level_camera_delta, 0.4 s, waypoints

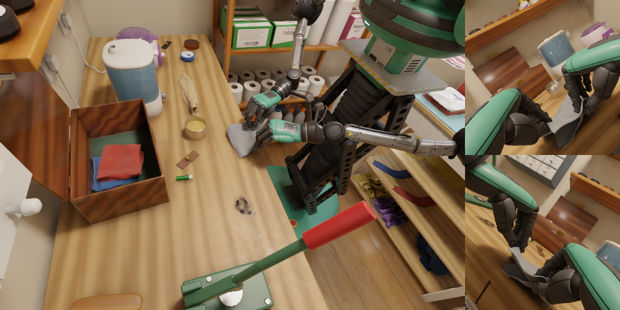R 131 572 599, -37 84 -39, -68 -53 -50, 0, tips 16 37 126, 23 51 126, 4 52 127, -13 47 122, -28 49 109. L 147 556 521, -49 86 15, 86 50 -7, 0, tips 15 -46 124, 23 -54 127, 4 -46 123, -13 -47 122, -27 -49 109. Base. Camera 614, 7 78 63, 100 -10 0

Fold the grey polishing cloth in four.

R504511503500501503500t503534485i496482492m501490495r500500500l500500500 L489507495499500501500t503473486i496521491m501503498r500499500l500499500 B500500500
